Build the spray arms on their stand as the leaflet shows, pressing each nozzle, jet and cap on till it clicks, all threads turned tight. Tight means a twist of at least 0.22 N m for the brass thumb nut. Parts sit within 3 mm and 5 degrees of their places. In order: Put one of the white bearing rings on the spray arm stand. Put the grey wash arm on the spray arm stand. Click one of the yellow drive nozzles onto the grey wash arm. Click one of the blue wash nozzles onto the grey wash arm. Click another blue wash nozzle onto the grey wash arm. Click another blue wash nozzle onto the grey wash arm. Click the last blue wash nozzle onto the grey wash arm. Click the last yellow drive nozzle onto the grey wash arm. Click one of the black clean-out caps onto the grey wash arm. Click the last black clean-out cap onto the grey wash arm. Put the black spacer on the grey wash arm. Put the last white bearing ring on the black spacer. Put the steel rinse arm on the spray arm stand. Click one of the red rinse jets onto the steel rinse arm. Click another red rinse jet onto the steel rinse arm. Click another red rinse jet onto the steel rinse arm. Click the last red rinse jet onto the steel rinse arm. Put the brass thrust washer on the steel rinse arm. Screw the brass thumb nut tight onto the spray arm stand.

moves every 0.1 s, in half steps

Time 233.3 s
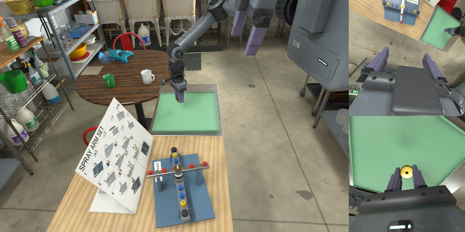C539 R495686516500600500448500585031e550571536 L543558396483598511487487598094e579483315

R496480397499464498500
R497482398500464500500
R497480398500464500500
R497480398500464500500
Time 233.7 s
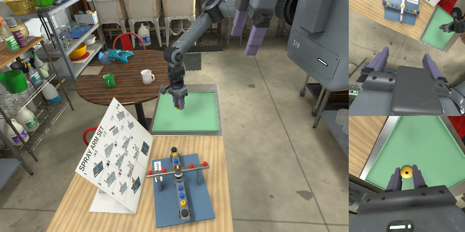C539 R494682494500600500426500568031e544570531 L543558396483598511487487598094e579483315

R496480397500464500500
R497480396499466498500
R496478397499466498500e454492447
R497480398500464500500e456492443
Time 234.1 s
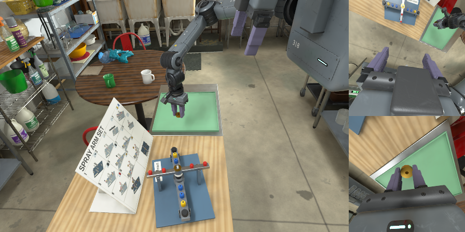C539 R494678474501600499413501549031e535570521 L543558396483598511487487598094e579483315

R497480398500464500500
R496480397500464500500
R496480397500464500500
R496480397500466500500
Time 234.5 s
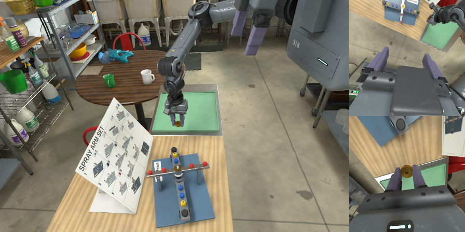C539 R493673448501600500402501519031e526569506 L543558396483598511487487598094e578483315

R499480397500466500500
R496480397500464500500
R497480398499464498500
R497480398499464498500
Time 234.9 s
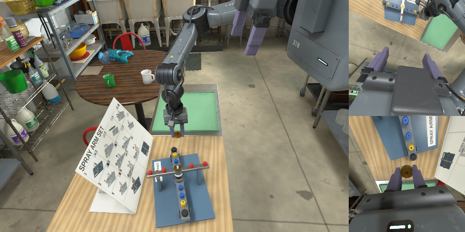C539 R492669426502600500400502492031e520568488 L543558396483598511487487598094e578483315

R497478398498464501500
R496478397498466501500
R497480398500466500500
R498482400500466500500
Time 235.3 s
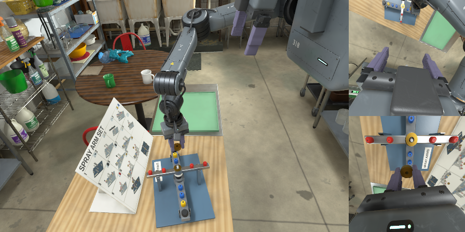C539 R492664403502600500406501466031e517566467 L543558396483598511487487598094e578483315

R498484413500466500500
R498490433500470500500
R498510456498482501500
R499526473
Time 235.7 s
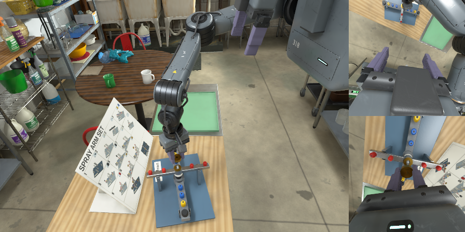C539 R491664390501600500413501450031e520565451 L543558396483598511487487598094e578483315

R500522487
R499508496
hold
hold
R502502499
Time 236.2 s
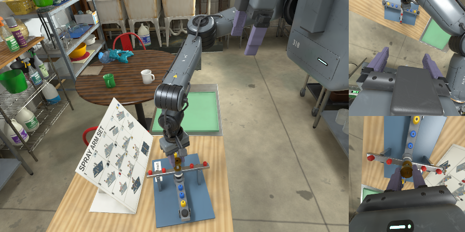C539 R491667389501600500413501450031e521567448 L543558396483598511487487598094e578483315

R502506499
R500510500
R499514498
R499518498
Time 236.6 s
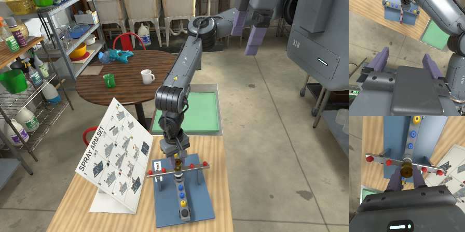C539 R491669388501600500413501450031e521568448 L543558396483598511487487598094e578483315

R500520500
R501514502
hold
hold
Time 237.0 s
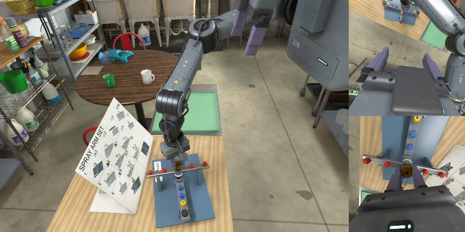C539 R491671388501600500413501450031e522569447 L543558396483598511487487598094e578483315

R502502499502544499500
R500502500502588499500
R500502500502604499500
R500502500502604499500
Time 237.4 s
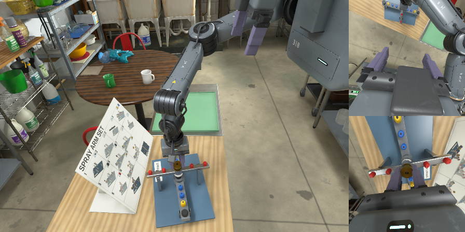C539 R491671388501600500401501490031e522573448 L543558396483598511487487598094e578483315

R500502500500604500500
R500502500500606500500
R500502500500606497500
R498502501499606498500
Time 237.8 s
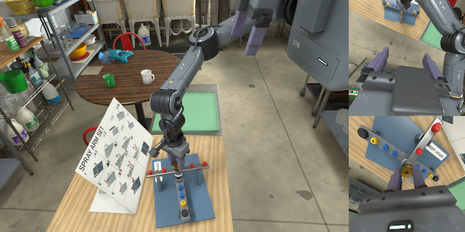C539 R491671388500600499429501571031e523578449 L543558396483598511487487598094e578483315

R498502501500606500500e501510502
R498502501500604500500
R498502501500604500500e500502500
R498502501500606500500e499496498
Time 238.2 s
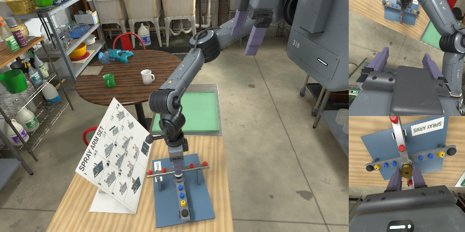C539 R491671389500600499490501600031e524580450 L543558396483598511487487598094e579483315

R498502501500606500500
R500502503500604500500e498500501
R500502503500604500500
R500502503500604500500e499500498
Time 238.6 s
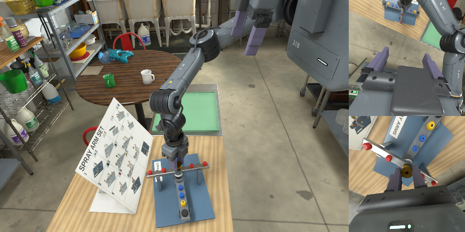C539 R491671389499600500571501570031e524580450 L543558396483598511487487598094e579483315

R500502503500606500500e498494501
R500502503500606500500e499498498
R500502503500604500500e500500500
R500502503500604500500e499496498
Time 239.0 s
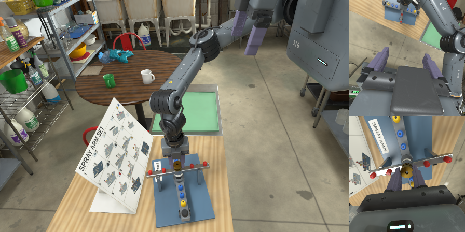C539 R491672389499600500600501498031e524579450 L543558396483598511487487598094e579483315

R501502502500604500500
R502502503500604500500e499500498
R501502502500604500500e498492497
R501502502502604499500e502496496
